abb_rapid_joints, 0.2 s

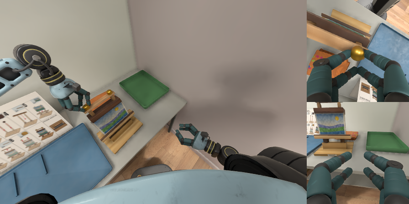R joints -53 -4 21 129 98 -61 -8, 297 -184 166, 71 67 -21, 68 -73 0, 22, tips 19 -19 131, 19 19 131, -19 19 131, -19 -19 131. L joints 83 62 -75 104 -78 101 -164, 430 260 315, -17 -15 -97, -88 46 8, 19, tips 18 17 130, 19 -18 131, -19 -6 126, -19 6 126. Torso joints 784. Base. Camera 124 -11 695, 58 -10 -81, -17 -99 0
T_ROB_R: MoveAbsJ [-53.1,-3.5,21.2,128.6,98.1,-60.7,-7.6], vmax, fine, tool0;
T_ROB_R: g_MoveTo 21.9;
T_ROB_R: Set_thumb [18.6,-18.9,130.6];
T_ROB_R: Set_index [18.6,19.2,130.9];
T_ROB_R: Set_middle [-18.6,19.3,131.1];
T_ROB_R: Set_ring [-18.6,-19.1,130.8];
T_ROB_L: MoveAbsJ [82.9,62.5,-74.8,103.9,-78.2,101.0,-164.0], vmax, fine, tool0;
T_ROB_L: g_MoveTo 19.2;
T_ROB_L: Set_thumb [18.2,16.9,130.4];
T_ROB_L: Set_index [18.6,-18.4,130.7];
T_ROB_L: Set_middle [-18.6,-6.1,126.3];
T_ROB_L: Set_ring [-18.6,5.9,126.3];
Set_torso [784.1];
Set_base [0.0,0.0,0.0];

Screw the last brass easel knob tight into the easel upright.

T_ROB_R: g_MoveTo 22.1;
T_ROB_R: Set_thumb [18.6,-19.0,130.6];
T_ROB_R: Set_index [18.6,19.1,131.6];
T_ROB_R: Set_middle [-18.6,19.4,131.3];
T_ROB_R: Set_ring [-18.6,-18.6,130.9];
T_ROB_L: MoveAbsJ [82.9,62.8,-74.8,104.1,-78.1,101.0,-160.5], vmax, fine, tool0;
T_ROB_L: g_MoveTo 4.6;
T_ROB_L: Set_thumb [18.2,13.9,129.4];
T_ROB_L: Set_index [18.6,-12.4,128.7];
T_ROB_L: Set_middle [-18.6,-4.1,125.3];
T_ROB_L: Set_ring [-18.6,3.9,125.3];
